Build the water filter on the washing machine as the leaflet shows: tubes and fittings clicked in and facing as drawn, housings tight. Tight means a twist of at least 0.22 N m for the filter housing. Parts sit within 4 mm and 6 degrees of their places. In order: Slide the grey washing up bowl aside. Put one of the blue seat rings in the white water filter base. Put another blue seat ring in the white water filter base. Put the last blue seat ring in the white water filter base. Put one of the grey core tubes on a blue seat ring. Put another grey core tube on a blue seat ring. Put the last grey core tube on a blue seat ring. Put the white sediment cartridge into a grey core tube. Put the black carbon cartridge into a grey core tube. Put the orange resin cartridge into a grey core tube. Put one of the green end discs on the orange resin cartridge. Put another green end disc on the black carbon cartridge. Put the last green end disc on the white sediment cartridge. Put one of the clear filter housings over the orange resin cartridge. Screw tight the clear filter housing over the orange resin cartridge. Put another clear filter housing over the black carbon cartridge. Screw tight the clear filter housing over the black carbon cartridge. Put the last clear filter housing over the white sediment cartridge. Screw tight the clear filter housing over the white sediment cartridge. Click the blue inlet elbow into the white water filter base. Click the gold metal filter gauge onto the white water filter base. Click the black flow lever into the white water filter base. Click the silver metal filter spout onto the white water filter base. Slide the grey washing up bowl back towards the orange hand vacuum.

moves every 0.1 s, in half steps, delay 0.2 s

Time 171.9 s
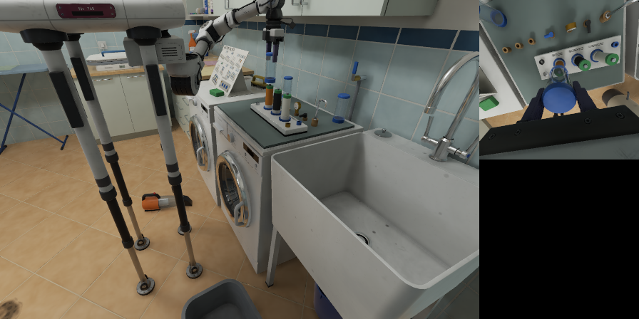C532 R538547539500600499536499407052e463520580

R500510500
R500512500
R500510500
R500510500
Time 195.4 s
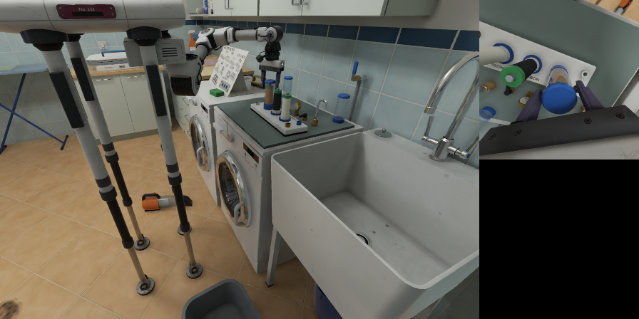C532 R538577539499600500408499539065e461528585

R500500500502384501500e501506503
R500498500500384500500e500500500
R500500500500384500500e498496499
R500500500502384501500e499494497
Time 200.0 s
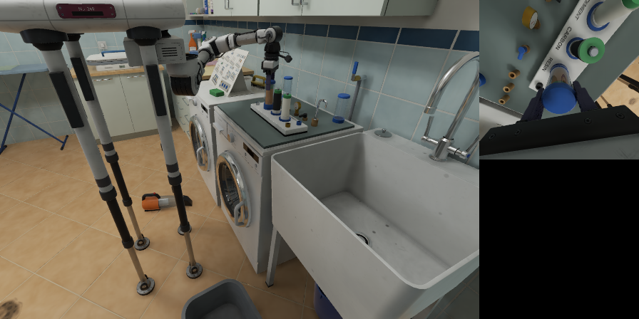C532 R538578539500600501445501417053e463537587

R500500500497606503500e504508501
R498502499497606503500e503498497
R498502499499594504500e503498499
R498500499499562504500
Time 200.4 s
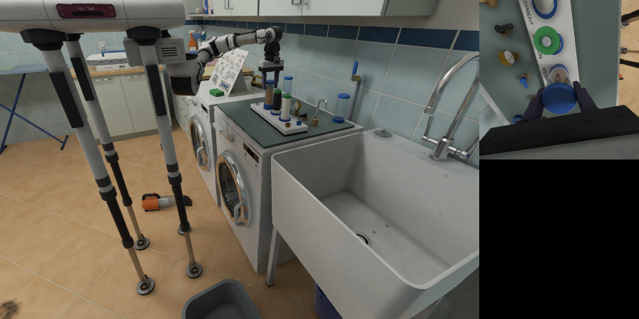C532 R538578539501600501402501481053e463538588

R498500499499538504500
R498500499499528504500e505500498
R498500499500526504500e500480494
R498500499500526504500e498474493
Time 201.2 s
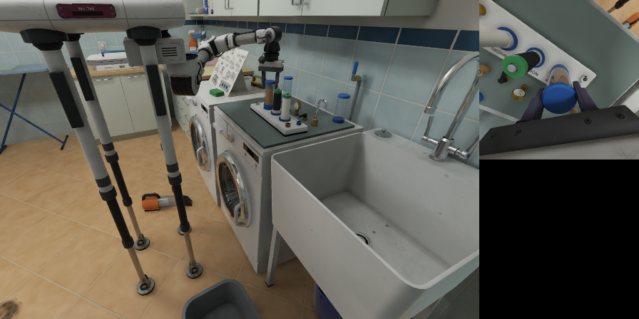C532 R538578539501600500410501543053e463537588

R500502500500526504500
R500500500500494500500
hold
R500500500501492498500
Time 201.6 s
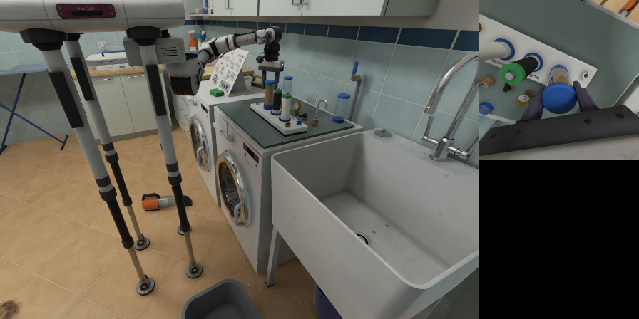C532 R538578539500600499416501555053e463538588

hold
hold
R500500500501498498517
hold
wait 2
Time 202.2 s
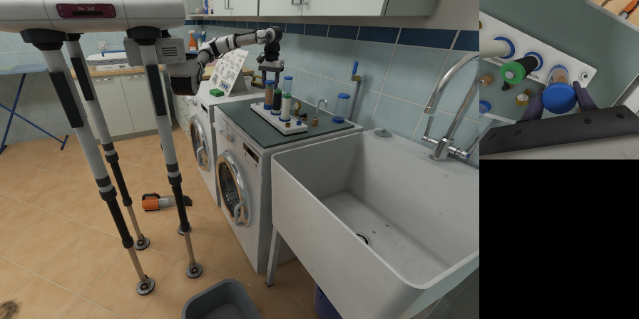C532 R538578539500600499414501551053e463538588

hold
hold
R500494500
R500478500e500484496
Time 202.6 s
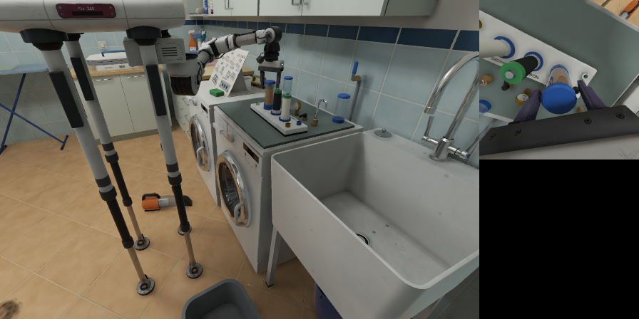C532 R538578539501600499414501551070e463538588

R500464500e501476492
R500458500e501476492
R503462503499498502500
R508476514499496502500
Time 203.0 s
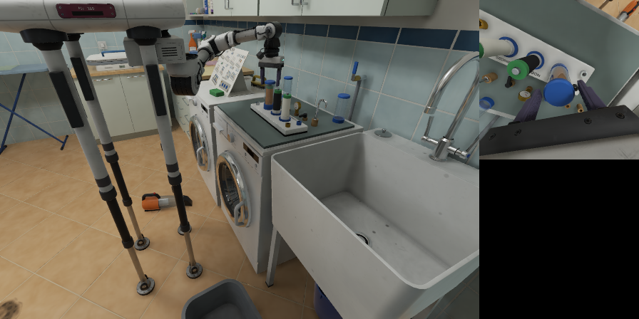C532 R538572539501600500414501550070e463534587

R516492527500492500500
R525504543500488500500
R534512559500484500500
R541516573500480500500e506506500
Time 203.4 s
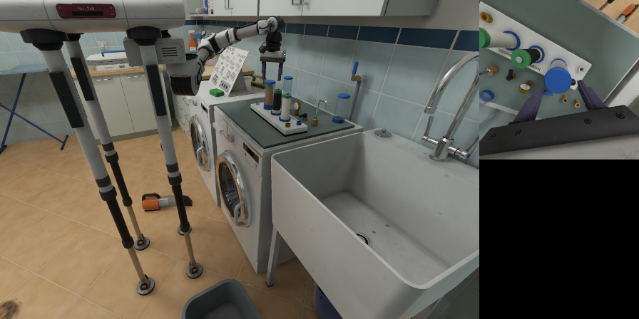C532 R541569544501600499411501545070e464534586

R546514585502478501500e509502499
R548510590503478499500e516504497
R550510591501476498500e518506496
R549508593501476498500e524506494
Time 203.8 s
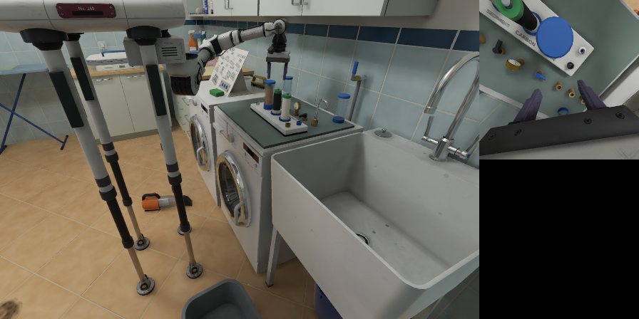C532 R551572562500600500405500531070e466535586

R549504593503478499500e531504490
R549502593503480499500e542498485
R549502588503480499500
R547502581503482499500
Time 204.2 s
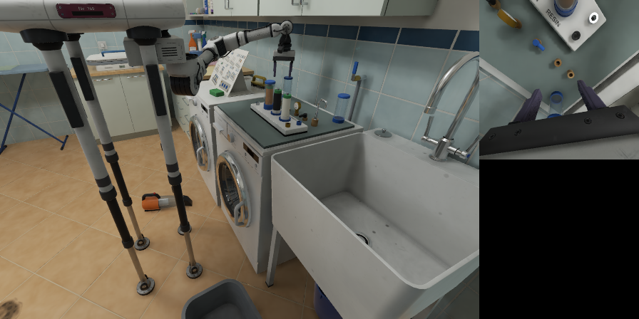C532 R561573582500600500401500514070e473536584

R541504573503484499500
R535506562501486498500
R529508549501490498500
R523508536503492499500
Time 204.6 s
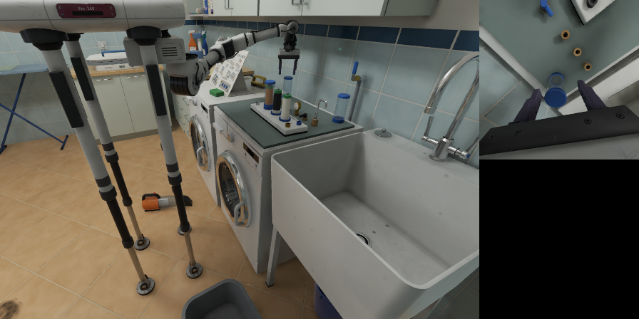C532 R570574598500600500400500501070e484538579

R515508523
R507504509500498500500
hold
hold
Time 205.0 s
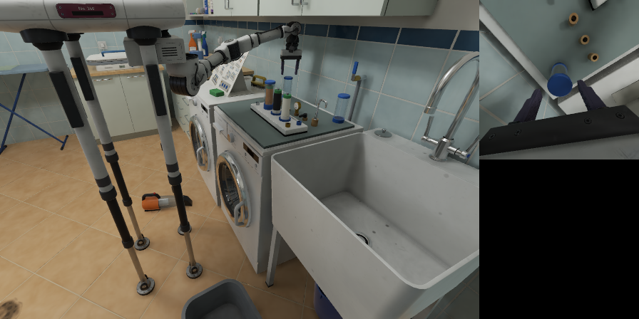C532 R573575604501600500400501497070e489539576

R500500500
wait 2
R499520502500502500500
R497538503e490512511
R497546501500502500500
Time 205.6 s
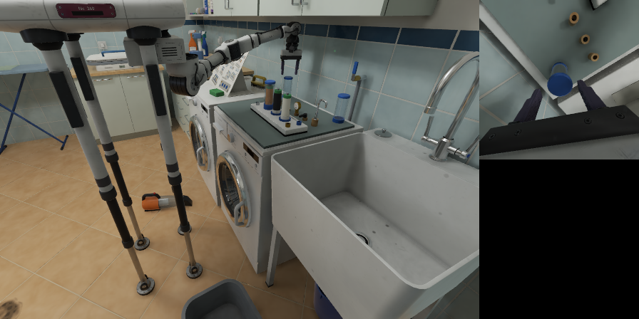C532 R573577604501600500400501498070e489540577

R497544501
R500538500
R500526500
R500512500
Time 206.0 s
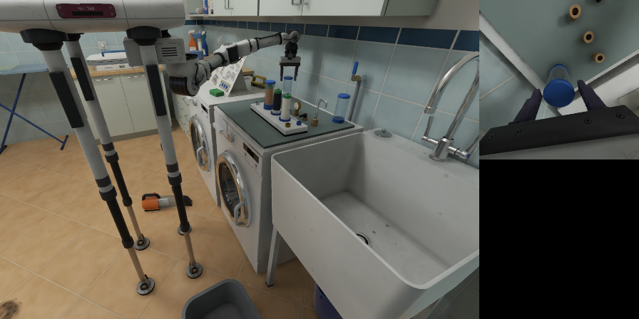C532 R573586604500600500400500499070e487544579

hold
hold
R500500500500500500460
R500500500500500500460
R500500500500500500460
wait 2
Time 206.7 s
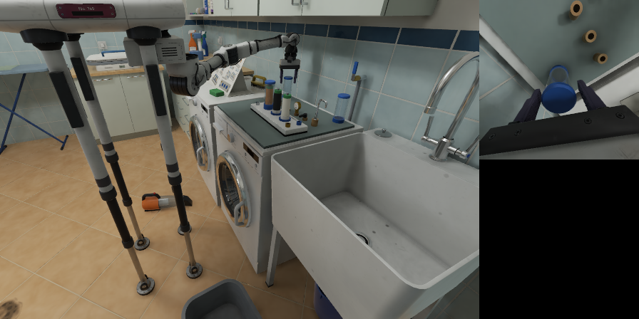C532 R573588604501600500400501499069e487545580

R500500500500500500460
R500498500500500500490
R498486499499500502490
R493474495499498502490
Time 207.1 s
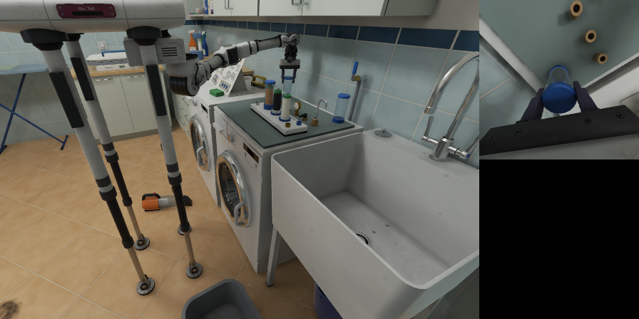C532 R573588604500600500400500499053e487545580

R475468487500494500500
R453466478502490501500e444476524
R433466467500486500500e423474531
R421470454500480500500e412478532
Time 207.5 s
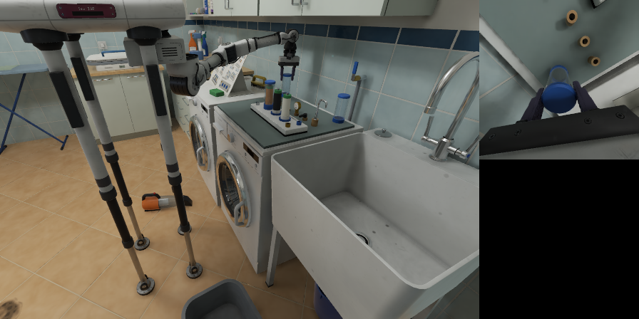C532 R567582602500600501400500495053e481541582

R416470446499476502500e412480525
R418466440499476502500e419478517
R429456433497476501500e433472507
R443446430497474501500e454464498
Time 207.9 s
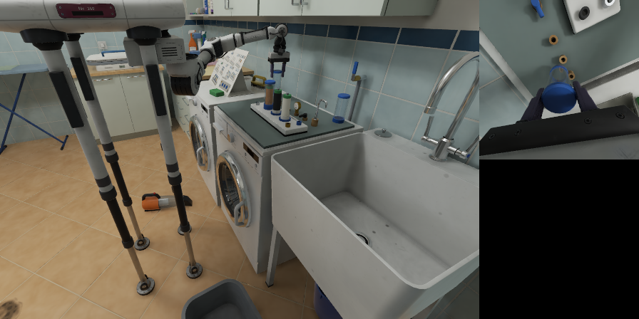C532 R550575590500600501402500478053e462536588

R461438426499476502500e474458490
R477430423499480502500e493454485
R490428422499482502500e508454479
R499428421500486500500e518452475
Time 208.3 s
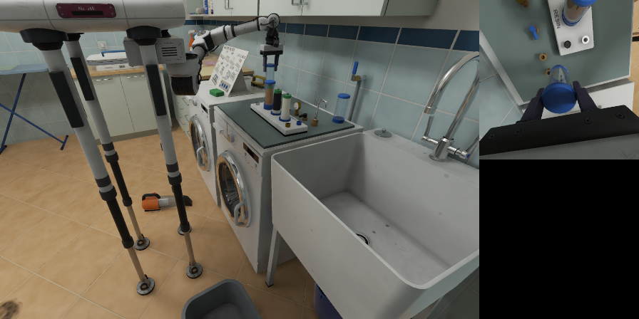C532 R541562575500600501408500462053e455527586

R506428419500490500500e526452471
R511430419500494500500e531454469
R512438415500494500500e534456466
R512448410
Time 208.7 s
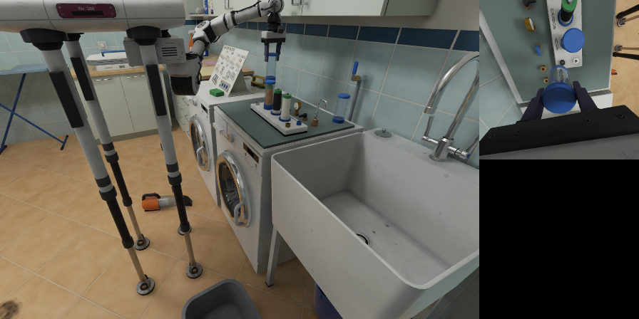C532 R542546557499600501411500454053e460517580

R511464406500496500500e549490477
R512482404500496500500
R510504410499496502500
R506516419e539504487
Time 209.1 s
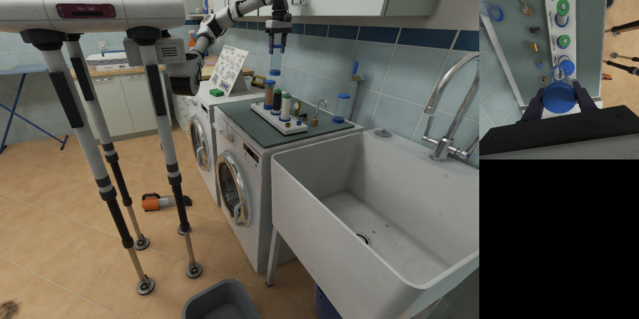C532 R544538537499600501413500451053e469513574

R503524435498498499500e539522497
R502528449e530520500
R502526467500498500500
R501522479
